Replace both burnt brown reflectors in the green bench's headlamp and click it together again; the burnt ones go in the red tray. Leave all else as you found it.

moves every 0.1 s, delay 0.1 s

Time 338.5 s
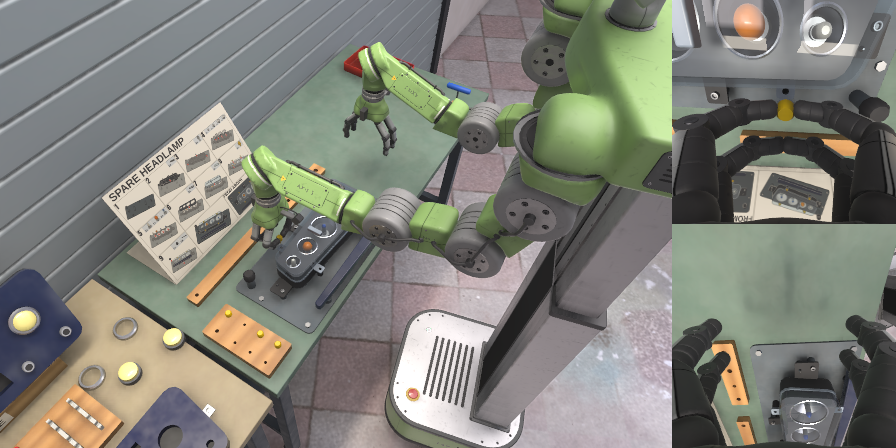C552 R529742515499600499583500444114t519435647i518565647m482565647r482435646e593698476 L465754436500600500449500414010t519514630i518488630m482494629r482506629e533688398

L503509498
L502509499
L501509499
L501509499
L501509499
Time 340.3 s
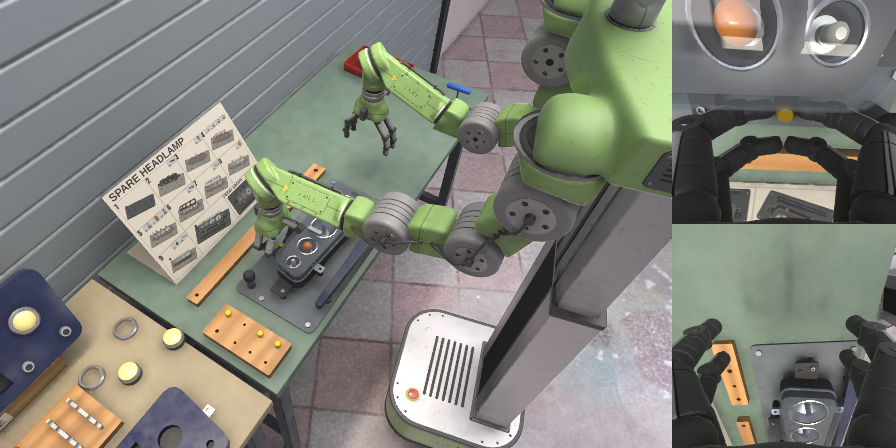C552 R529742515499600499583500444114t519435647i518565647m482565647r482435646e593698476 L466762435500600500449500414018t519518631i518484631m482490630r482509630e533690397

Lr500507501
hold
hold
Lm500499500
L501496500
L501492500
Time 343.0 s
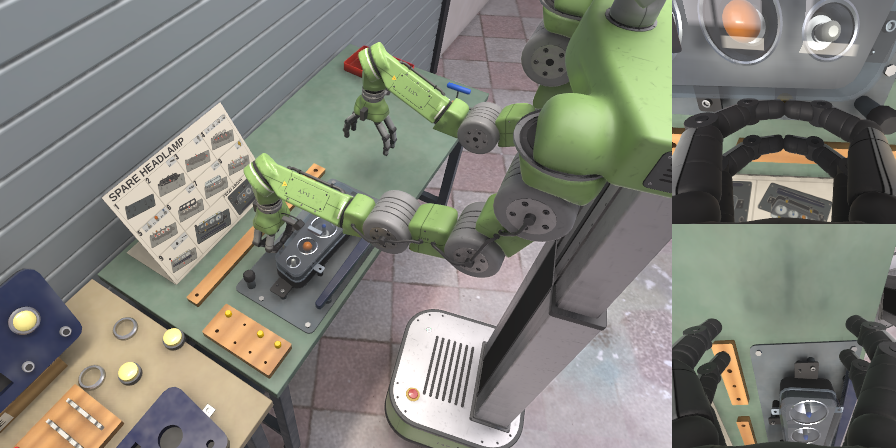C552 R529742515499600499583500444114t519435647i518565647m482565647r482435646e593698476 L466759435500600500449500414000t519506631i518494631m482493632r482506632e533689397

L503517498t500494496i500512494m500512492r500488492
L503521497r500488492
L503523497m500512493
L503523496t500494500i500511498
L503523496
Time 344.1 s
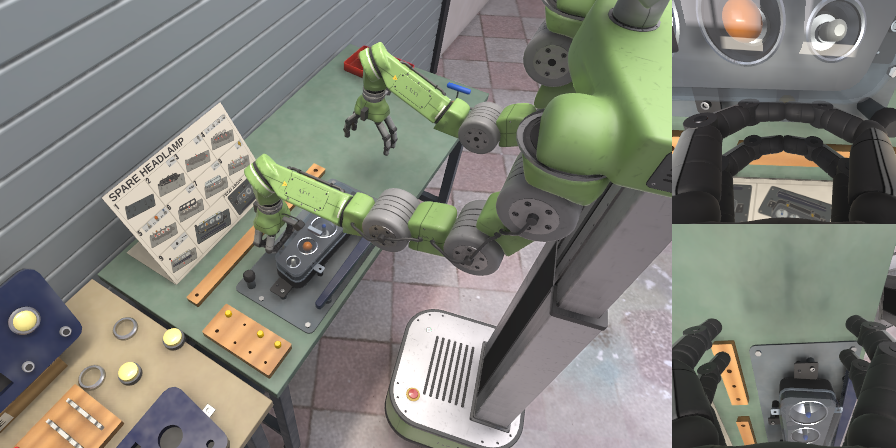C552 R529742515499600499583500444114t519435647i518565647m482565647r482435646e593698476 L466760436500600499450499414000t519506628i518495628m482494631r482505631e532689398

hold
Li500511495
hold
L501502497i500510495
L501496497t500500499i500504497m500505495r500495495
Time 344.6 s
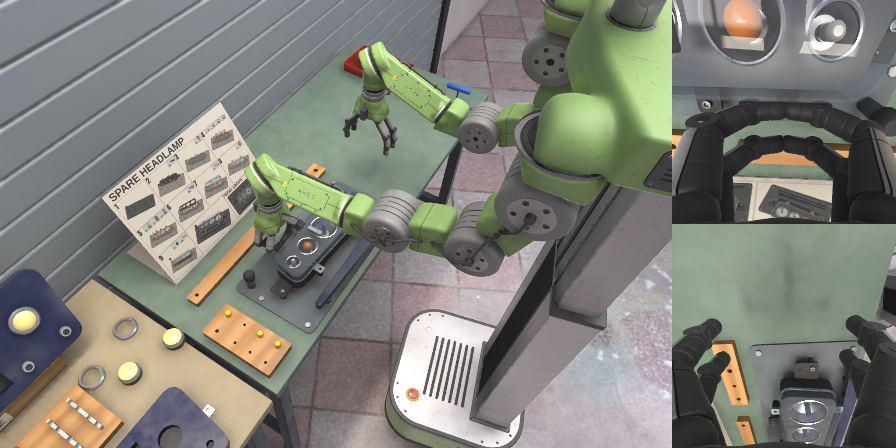C552 R529741515499600499583500444114t519435647i518565647m482565647r482435646e593698476 L466760436500600500450500414000t519506629i518495629m482494631r482505631e533689398

L501487497t500510503i500491501m500492499r500508499
L500475497t500516502i500483501m500484500r500516500
L500469493t500515502i500483501m500484501r500516501
L499476481i500488501
L497487467t500503499
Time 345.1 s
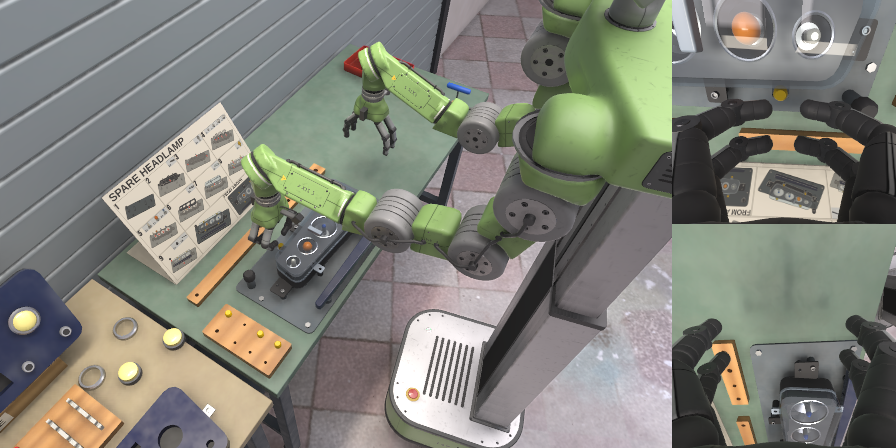C552 R529741515499600499583500444114t519435647i518565647m482565647r482435646e593698476 L465749433499600500449500414026t519522632i518480630m482480631r482520631e534687396

L494496456m500498500r500502500
L493499451
L493500449
L493500449500501500500
L493500449
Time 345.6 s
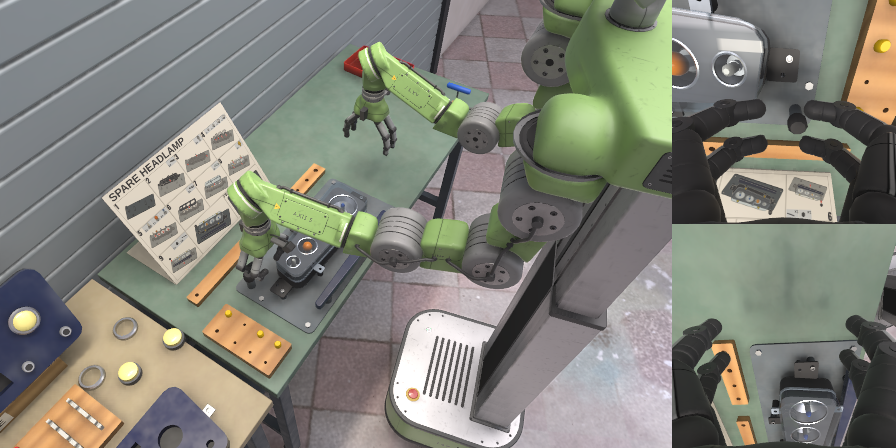C552 R529741515499600499583500444114t519435647i518565647m482565647r482435646e593698476 L462748409500600500449500414030t519523631i518477631m482477631r482523631e535689386

L493500450
L494502450499500500500
L494505452
L495518463
L497531476
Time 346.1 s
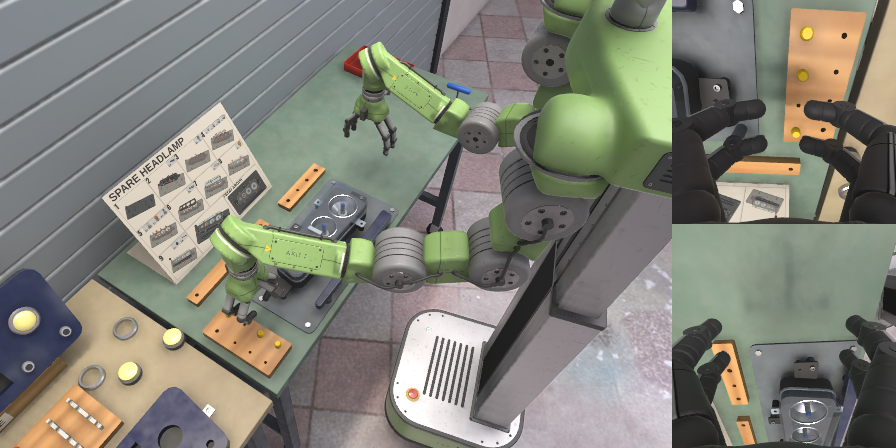C552 R529741515499600499583500444114t519435647i518565647m482565647r482435646e593698476 L457750383500600501449500414030t519523631i518477631m482477631r482523631e535690376

L499537489499501500500
L500535498
L501528501
L502520501
L502514501
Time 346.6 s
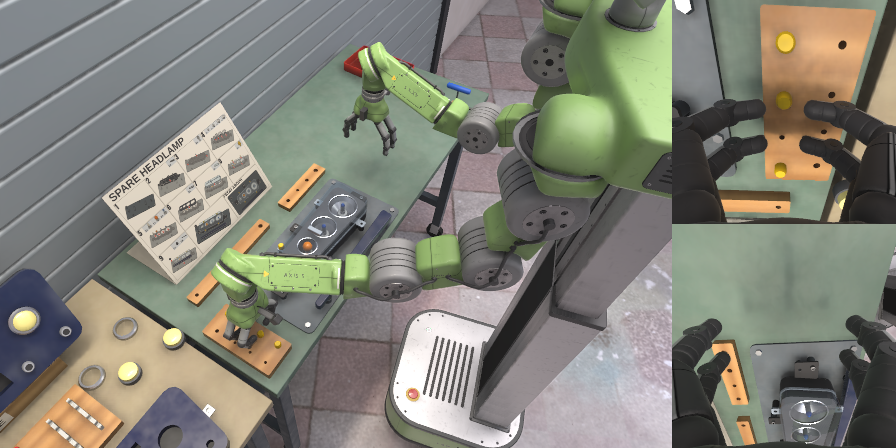C552 R529741515499600500583500444114t519435647i518565647m482565647r482435646e593698476 L456767378501600500448500415030t519523631i518477631m482477631r482523631e533695374

L502512500
L501507500
hold
hold
hold
hold
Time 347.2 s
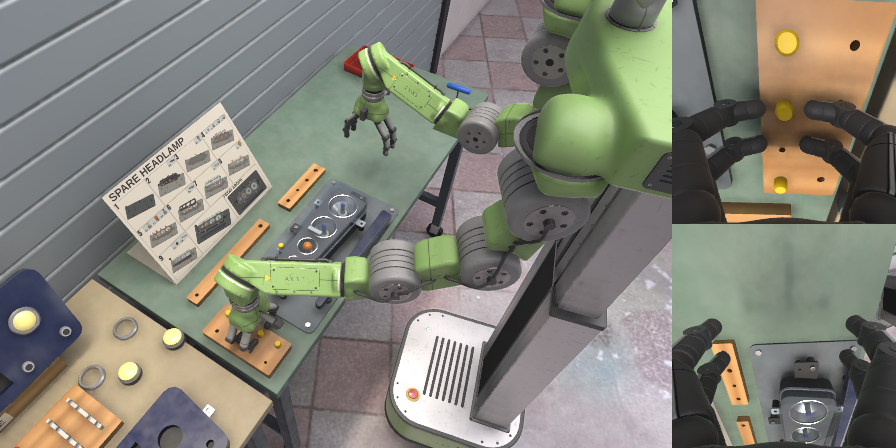C552 R529741515499600500583500444114t519435647i518565647m482565647r482435646e593698476 L457771378500600500448500415030t519523631i518477631m482477631r482523631e533697374

hold
hold
L501499501
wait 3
Lt500494500i500505500m500505500r500495500
hold
L501500499t500495500i500505500m500505500r500495500
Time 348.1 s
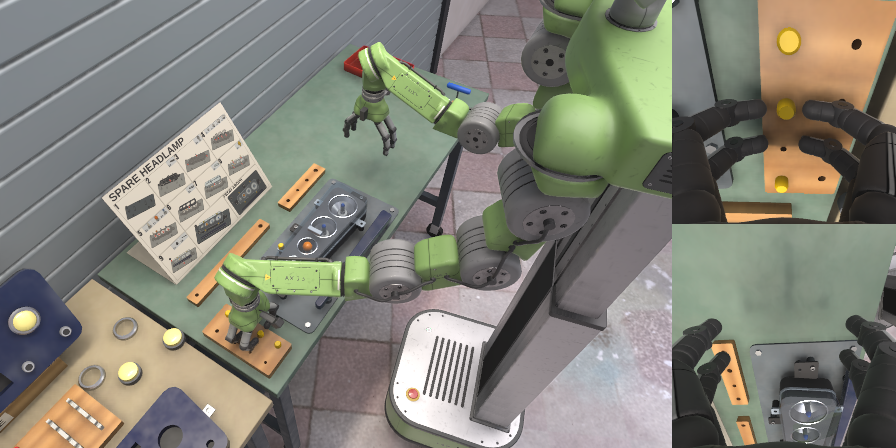C552 R529741515499600500583500444114t519435647i518565647m482565647r482435646e593698476 L457771379500600500448500415026t519520631i518479631m482479631r482521631e533697374

Lt500497500i500505500m500505500r500495500
Li500505500m500505500r500495500
Lt500498500i500505500m500505500r500495500
L501499500t500497500i500505500m500505500r500495500
Lt500496500i500505500m500505500r500495500
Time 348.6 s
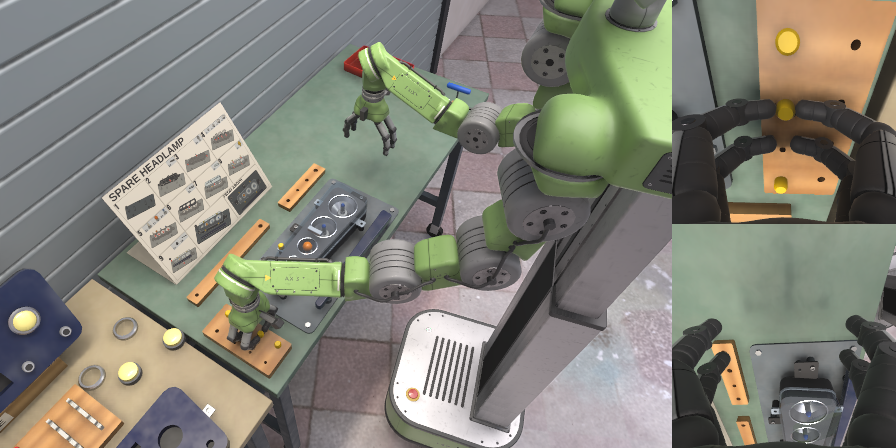C552 R529741515499600500583500444114t519435647i518565647m482565647r482435646e593698476 L457772379500600500448500415014t519516631i518486631m482487631r482513631e533697374

Lt500501500i500500499m500505500r500495500
Li500499499m500505500r500495500
Lm500505500r500495500
Lt500497499i500503499m500502499r500498499
Lt500493497i500508497m500505496r500495496
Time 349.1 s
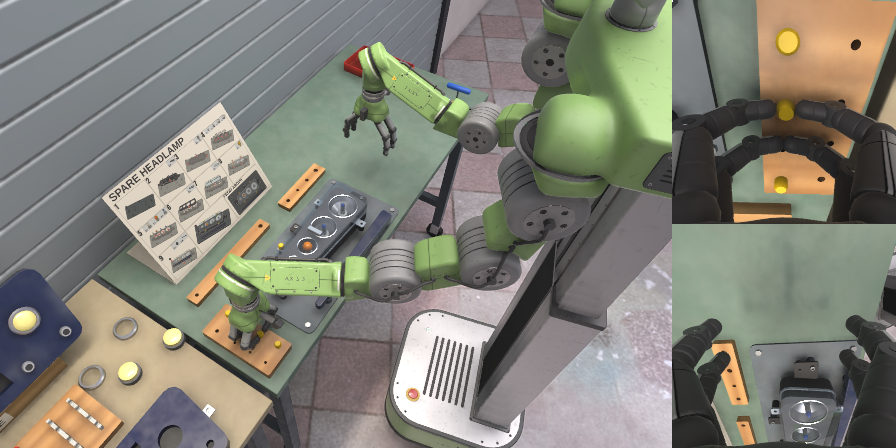C552 R529741515499600500583500444114t519435647i518565647m482565647r482435646e593698476 L457771379500600500448500415015t519517631i518486631m482493631r482507631e533697374

Lt500491496i500512495m500509494r500491494
L501496500m500508495r500492495
L501490500
L501483500e501499500
L501478500i500511494r500492495e501498500
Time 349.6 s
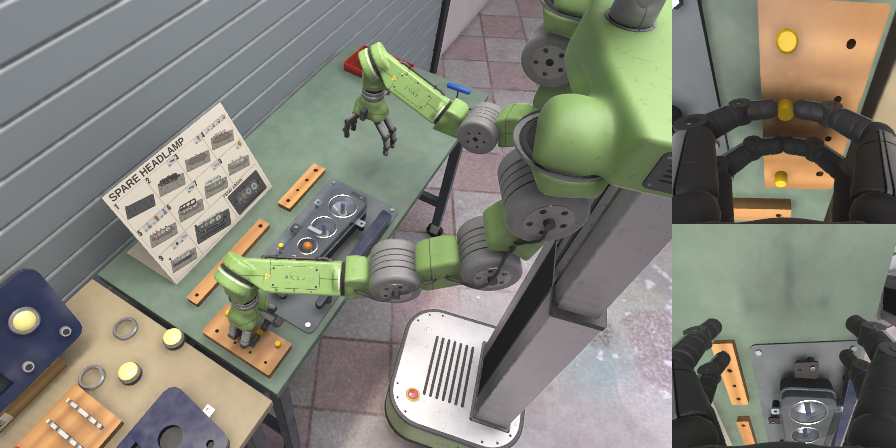C552 R529741515499600500583500444114t519435647i518565647m482565647r482435646e593698476 L457768379500600500448500415010t519514631i518488631m482494629r482506630e533696374

L501470500m500508495
L501460500t500493496i500512493r500491495
L504456507
L507457518
L511469531
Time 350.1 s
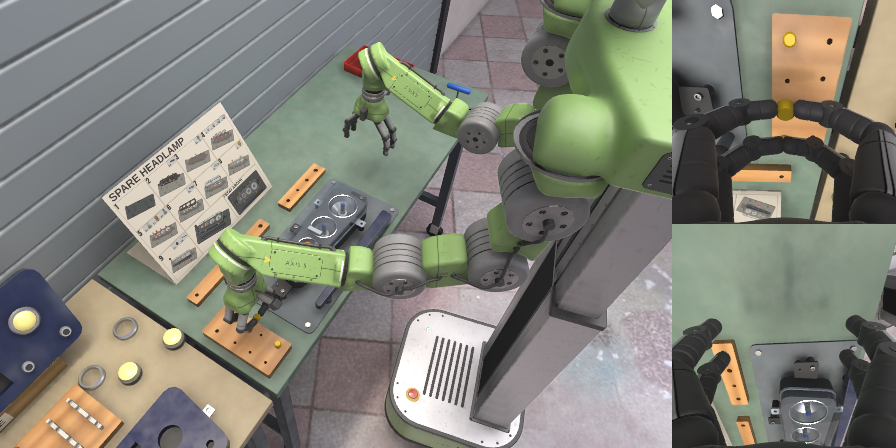C552 R529741514499600500583500444114t519435647i518565647m482565647r482435646e593698476 L457750381499600500448500415010t519514631i518488631m482494629r482506630e535693374

L515483542
L517494549
L517498551
L517500551
L517500550
